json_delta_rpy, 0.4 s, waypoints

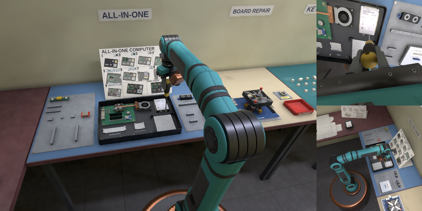R 563 85 182, 0 0 -100, 51 -86 0, 31. Camera -293 213 786, 75 -8 -65, -7 -100 3

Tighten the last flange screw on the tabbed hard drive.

{"arm": {"position": {"x": -2.9, "y": 3.1, "z": 4.5}, "rotation": {"roll": 0.1, "pitch": 0.1, "yaw": 47.2}, "grip": 0.19}}
